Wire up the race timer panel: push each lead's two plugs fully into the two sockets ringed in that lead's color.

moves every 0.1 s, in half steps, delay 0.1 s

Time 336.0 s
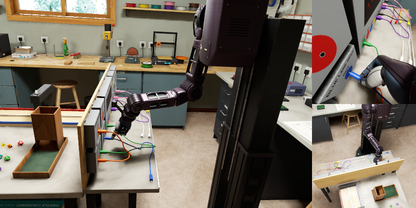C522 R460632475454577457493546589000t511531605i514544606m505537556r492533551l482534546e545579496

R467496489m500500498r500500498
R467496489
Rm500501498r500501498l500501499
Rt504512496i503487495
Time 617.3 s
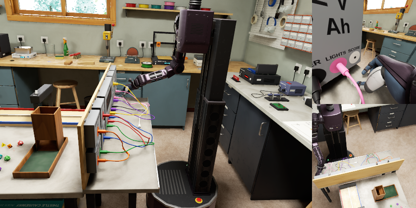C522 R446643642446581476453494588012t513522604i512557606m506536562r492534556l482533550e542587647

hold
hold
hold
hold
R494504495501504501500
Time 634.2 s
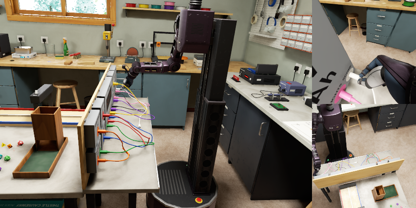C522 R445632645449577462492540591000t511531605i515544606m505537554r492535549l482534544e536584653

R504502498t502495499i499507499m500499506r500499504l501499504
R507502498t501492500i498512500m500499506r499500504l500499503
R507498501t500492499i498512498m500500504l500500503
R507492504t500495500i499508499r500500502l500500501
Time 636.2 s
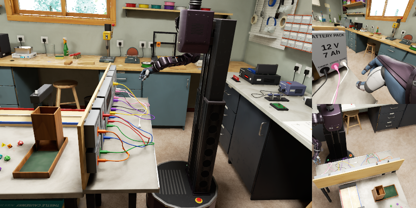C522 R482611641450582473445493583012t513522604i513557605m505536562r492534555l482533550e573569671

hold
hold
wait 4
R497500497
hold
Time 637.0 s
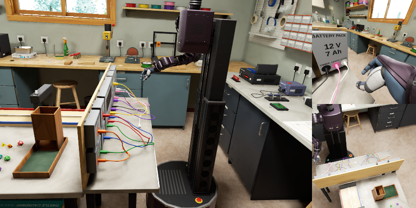C522 R483610641450582474443491582012t513522604i513557605m505536562r492534555l482533550e574568671

R497502497
hold
hold
hold
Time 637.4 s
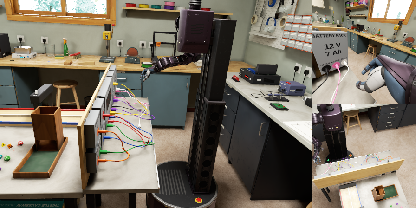C522 R483611641450582474443491582012t513522604i513557605m505536562r492534555l482533550e574568671

B500503500
B500512500
B500527500
B500542500
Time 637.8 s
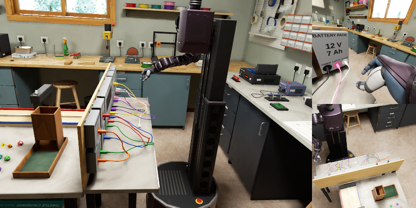C522 R483611639450582473443492582012t513522604i513557605m505536562r492534555l482533550e574568669

B500553499
B499556499
B499553499
B500545500
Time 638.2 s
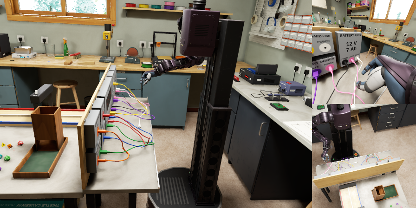C522 R485610618450583474443491582012t513522604i513557605m505536562r492534555l482533550e576569649

B500532500
B500515500
hold
hold
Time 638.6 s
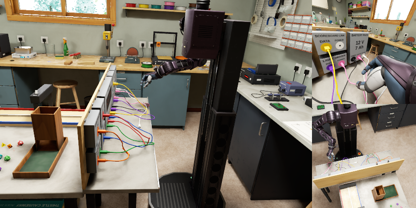C522 R486610603450583474443491582012t513522604i513557605m505536562r492534555l482533550e577568634

hold
hold
hold
hold
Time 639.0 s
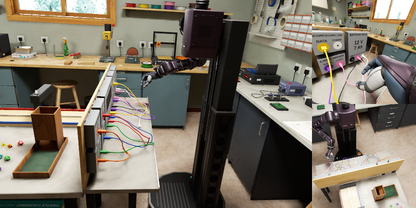C522 R486611605450582474443491582012t513522604i513557605m505536562r492534555l482533550e577568635

hold
hold
R501500490500494500500
R506502476500488500500
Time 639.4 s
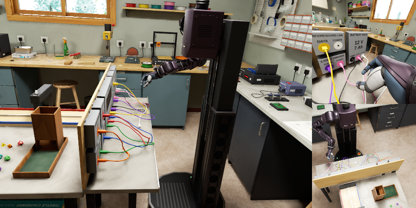C522 R486611605450582474443491582012t513522604i513557605m505536562r492534555l482533550e577568635

R509504457500478500500
R512504441500470500500
R516506431500462500500e490494515
R517506427500460500500e483494517
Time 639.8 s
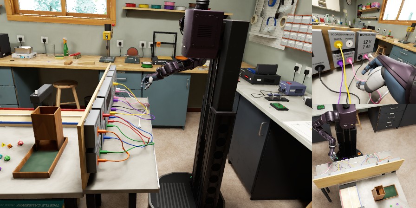C522 R488611595455582466430491571012t513522604i513557605m505536562r492534555l482533550e577568635

R515508425500458500500
R513512426500460500500
R508518422500458500500
R502524422500458500500
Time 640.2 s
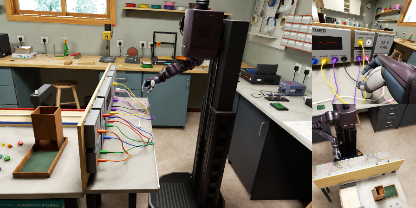C522 R492614580466583455413491549012t513522604i513557605m505536562r492534555l482533550e573568637

R495534418499458499500
R489544416499460499500e437530487
R484548413499460499500
R484552413500460500500
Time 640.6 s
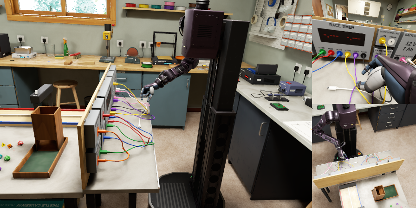C522 R491621564480582447403491522012t513522604i513557605m505536562r492534555l482533550e564573635

R483556420500462500500
R483562426501466499500
R482566442501474499500
R485564457499482499500
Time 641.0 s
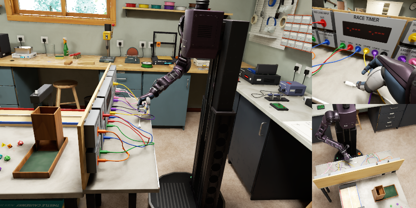C522 R488633548494583444400491498012t513522604i513557605m505536562r492534555l482533550e551579629

R489552474499488499500
R492534482500492500500
R495518490
R498508496
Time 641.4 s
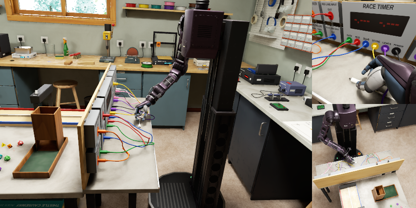C522 R486641543498582443401491490012t513522604i513557605m505536562r492534555l482533550e545583622

hold
R500500497
hold
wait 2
R498508493499494499500
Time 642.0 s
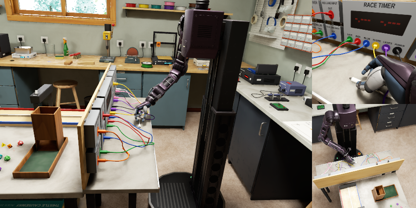C522 R486642543498583444401491490012t513522604i513557605m505536562r492534555l482533550e545583621

R497516489496490499500
R495524488496490499500
R498528487496492499500
R499526489
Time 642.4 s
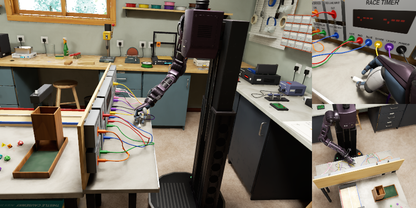C522 R486645541502581442402491485012t513522604i513557605m505536562r492534555l482533550e542583620

R502522491
R502514494
hold
hold
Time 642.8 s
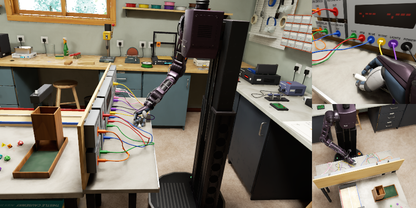C522 R486649540503580441402491483010t515524604i513557605m505536562r492534555l482533550e541584618

Rt497498501
Rt496497501
hold
Rt495496501e490498502
Rt495498501i500499500
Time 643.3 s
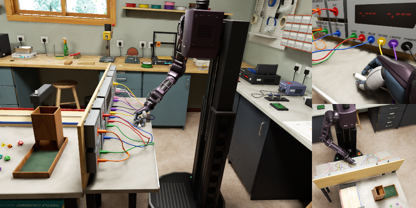C522 R486649540503580441402491483010t515525604i513557605m505536562r492534555l482533550e541584618

R499510499t497503500i500495500
R501516499t497504500
Rt497504500i500495500
R500514497t496503500i501495500
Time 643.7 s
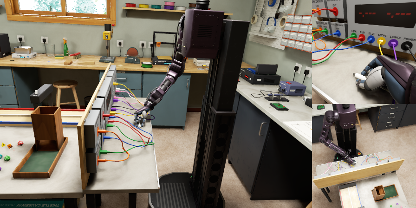C522 R486649540503580440402491483007t516526605i513554605m505536562r492534555l482533550e539584618

Rt496503500i501494500
Rt495504500i500494500
R503508497501502499500t496505499i501494498
R505498497503504497500t497512496i502487495m500500498r500500498l501500498e500498506
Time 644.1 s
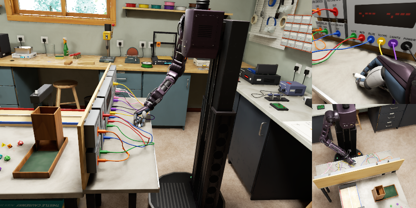C522 R486649540503580440402491483003t517528605i513551606m505536562r492534555l482533550e540584618

R513488498501510499500t497517494i503481493m500500497e519498506
R521476500501518501500r500500497e547502501
R537474503500528500500t499512496i502486495m500500497l501500498
R549480506500536500500t499511497i501488496m500500497r500500498
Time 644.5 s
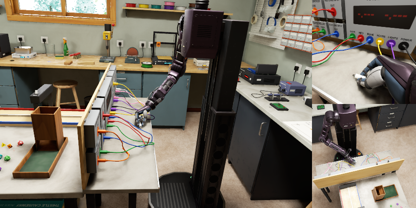C522 R487648540501581441401492488001t514530605i514550606m505536560r492534554l482533549e544584619

R553486510500540500500t500509497i501490496r500500498l500500498
R550490513501540501500t500511496i501488496m500500497r500500498l500500498
R545492519501540501500t501513496i502487496r500500498
R543496524500542500500t501515495i502486495m500500497r500500498l500500498e597480445
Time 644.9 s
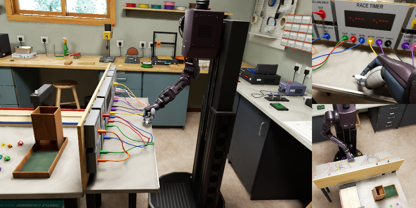C522 R497643542485581443401492515002t513529605i513549606m505537557r492533551l482533546e566584612

R539498529500542500500t502516495i503484494r500501498e573480463
R534498531500542500500t502517494i503483493m500501498l500501499e548482482
R530496532500540500500l500501499e529486494
R529498534500540500500m500501499r500501499e519490503
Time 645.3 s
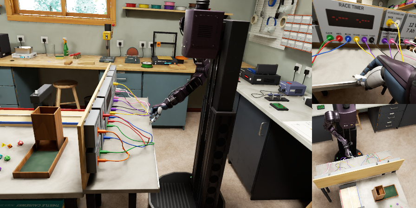C522 R505643548469581450410492542001t513529605i513549606m506537554r492534549l482533544e582581604

R528498538500540500500t502515495i503485495l500501499e512492508
R527498542499542499500t501510497i502490497e510492506
R520498553497540497500t501509497i502491497r499501499e513490509
R512498562494538495500t501510497i501490496m500500501r499501500e518488510
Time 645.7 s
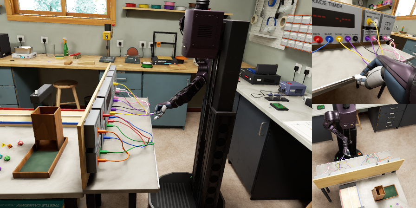C522 R511642557456580459425492566002t513529605i514549606m506538553r492535548l482534543e585578605

R504498573491538492500t501509498i501491497l500500501e519486514
R501498581490538491500t501509497r500500501e518484519
R498496581490538491500e514484520
R497496575488534492500m500499501
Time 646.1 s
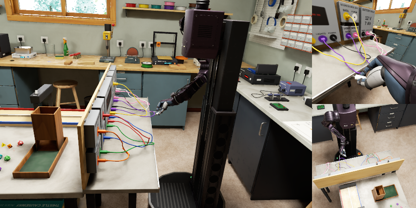C522 R512641571450580467445500583002t513529605i514550606m506538554r491536548l482534544e589576608

R497498561490528494500
R498500541494518495500
R497498521497512497500
R498500509
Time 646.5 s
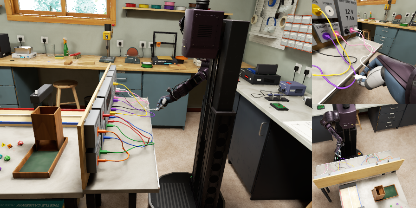C522 R512641584448580471462509592002t513529605i514550606m506537555r491536548l482534544e590573612

R499500501
hold
hold
hold
R497496497
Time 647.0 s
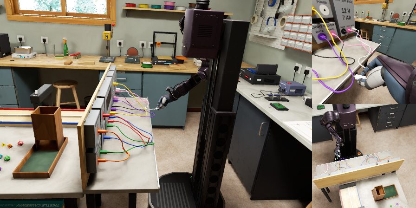C522 R512641586448580472465509593002t513529605i514550606m506537555r491536548l482534544e591573612

R497484497e499484501
R499468499e499466501
R500452497t502509498e500454503
R499444499e503452503
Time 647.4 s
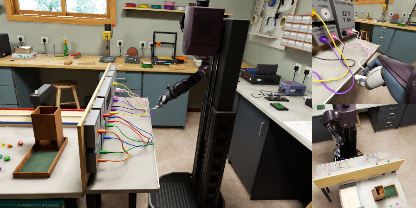C522 R512636586448580472464509593002t513529605i514550606m506537555r491536548l482534544e591570612

R499448499e504454501
R499454499e501456501
R499460499e500458500
R499460499e499458499
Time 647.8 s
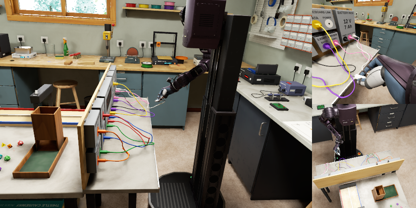C522 R512626585448580472464509593002t514529605i514550606m506537555r491536548l482534544e591561612

R499458499e499456499
R498458496e499456499
R497464497e496458499
R499478499e496470499
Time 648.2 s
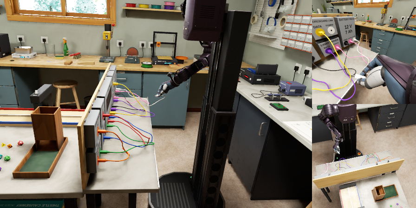C522 R512617585448580472464509593002t514529605i514550606m506537555r491536548l482534544e591552612

R499492499
hold
hold
hold
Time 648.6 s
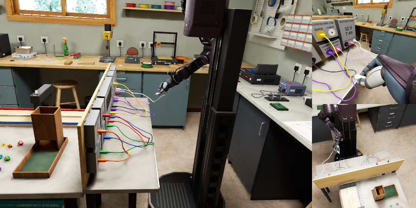C522 R512616586448580472464509593002t514529605i514550606m506537555r491536548l482534544e590548612

hold
hold
hold
hold
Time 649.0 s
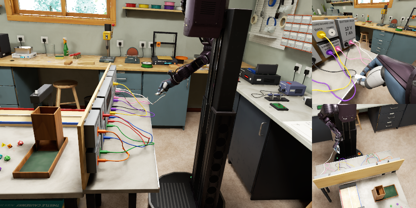C522 R512616586448580472464509593002t514529605i514550606m506537555r491536548l482534544e591548612

R488496505499502499500
R474494511497506497500
R449486524493510496500
R427482537488514495500
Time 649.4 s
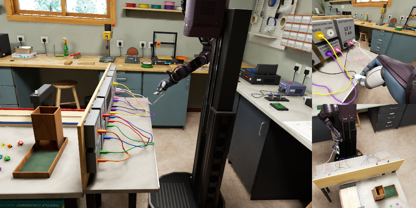C522 R510615587448581472466511593002t514529605i514550606m506537555r491536548l482534544e590549612

R412476545486516495500e442520529
R405474550486518495500e431522532
R405474550485518492500e427522528
R404474548485518492500e423522523
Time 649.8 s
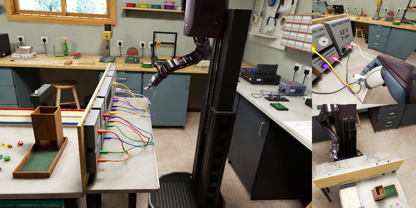C522 R492610597447579470478521595002t514529605i514550606m506537555r491536548l482534544e579553617

R407476538487518494500e421520513
R409480527488516495500t502510497i501490497e421520505
R416486511488514495500t501509497e424520492
R421490499490512496500e425518485
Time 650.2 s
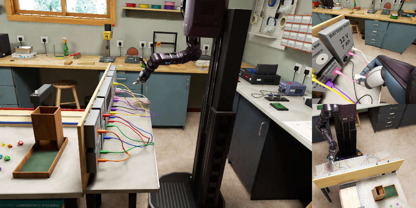C522 R474606604447579469490531595002t514529605i514550606m506537555r491536548l482534544e564557620

R425492495491510498500
R427492492493510496500
R434494493494508498500
R444496493
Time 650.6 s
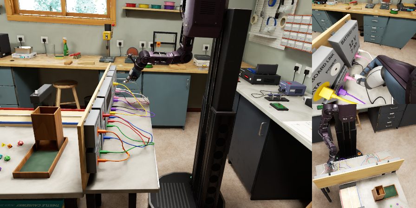C522 R458604603447578468498537593002t514529605i514550606m506537555r491536548l482534544e549560616

R459496495499502499500
R471498496
R484498497
R493500496
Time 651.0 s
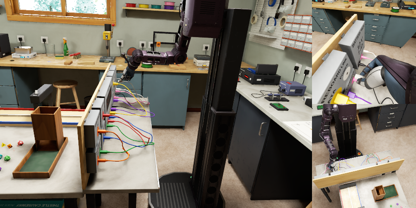C522 R450604603447578467500539592002t514529605i514550606m506537555r491536548l482534544e540561613

hold
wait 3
R501498499
R503498500
hold
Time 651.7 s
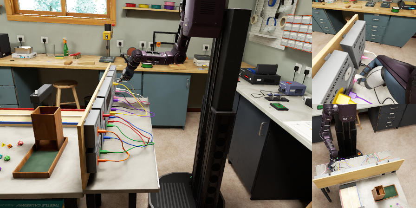C522 R450604602447578467500538592002t514529605i514550606m506537555r491536548l482534544e539561612

hold
hold
R496500499
R491500498
R489500498
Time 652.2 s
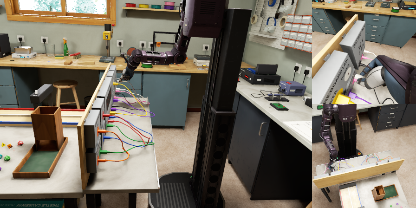C522 R450604603447578467500538592002t514529605i514550606m506537555r491536548l482534544e539561612

R489498498
R490498499
R491498498
hold
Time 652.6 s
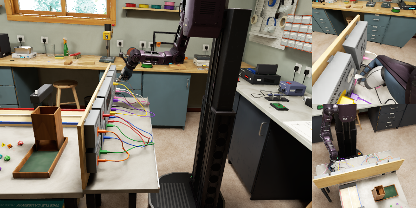C522 R447604603447578467500538592002t514529605i514550606m506537555r491536548l482534544e537561612

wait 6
R500500497
hold
R497500497
R494500498e495498506
hold
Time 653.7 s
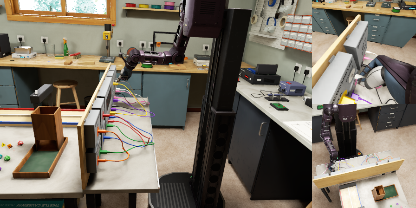C522 R447604603447578467500538592002t514529605i514550606m506537555r491536548l482534544e536561612

R496498499
hold
Rt500509497i501489496
Rt501511497i501488496m500501499
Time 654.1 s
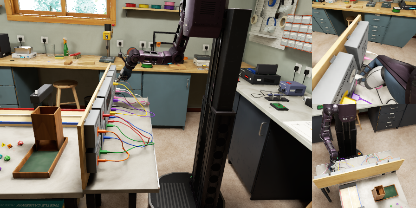C522 R446604603447578467500539592002t514529605i514550606m506537555r491536548l482534544e535560612

Rt501512496i502486495r500500499l500500499
Rt501509497i501491497
Rt502510497i502489497
Rt502512496i502488495
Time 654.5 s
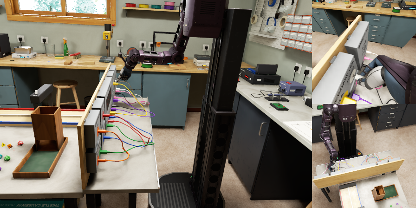C522 R446604603447578467500538592002t513529605i513549606m506538554r491535548l481534543e535560612

Rt501509498i501490497
Rt502510497i502489496
Rt501509497i501491497
R500500497500500503500t501512496i502487496
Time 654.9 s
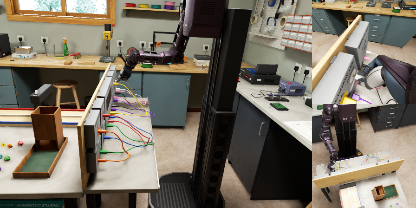C522 R446604603447578467500538592002t513529605i513549606m506538554r492535547l481534543e535560612

R500502497499498507500t502515495i503485494r500501500
R498502496501498508500t501511497i502488496m500500499
Rt502512497
R496500496500500503500t502514496i502486495
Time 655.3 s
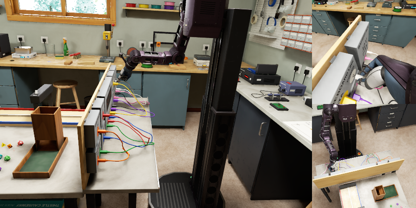C522 R446604603444576467498539592002t513529605i514549606m506538554r492536547l481534543e537561612

R493500496t502516495i503484494
R493500496t502517493i503482492r500500499
R490500496t503519492i503480491
Rt504521491i504478490l500501500
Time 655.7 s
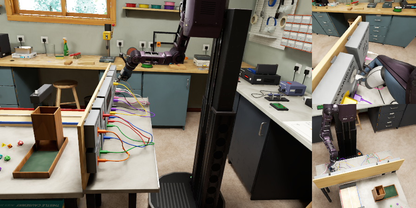C522 R446604602443575467497539592001t512530605i513549606m506538553r492536547l481534543e537561612

hold
Rt505519492
hold
hold
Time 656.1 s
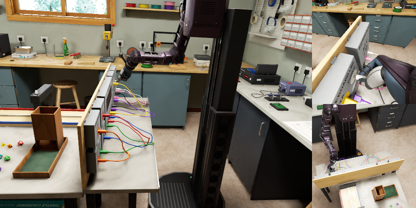C522 R445604603443575467498538592000t511531604i514550606m506538553r492536547l481535543e536561612

R494500492499502499500
R492500491500504497500
R491498489500504497500
R488498489501504499500
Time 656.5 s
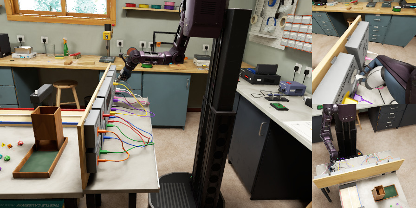C522 R446604602444576468499539592000t512531604i514550606m506538553r492536547l481535543e536561611

hold
R491500492
hold
hold
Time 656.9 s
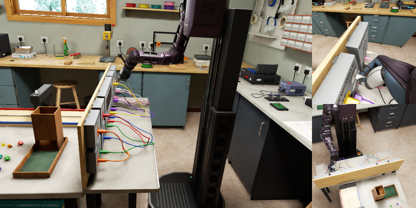C522 R445604602444577469502538592000t512531604i514550606m506538553r492536547l481535543e535561610

Rt505519493i503478491
hold
hold
hold
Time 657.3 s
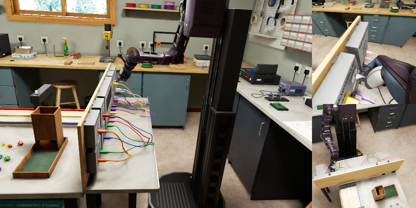C522 R445604602444577469502538592000t513531604i514550606m506538553r492536547l481535543e535561610

R490500494
R487500494
hold
hold
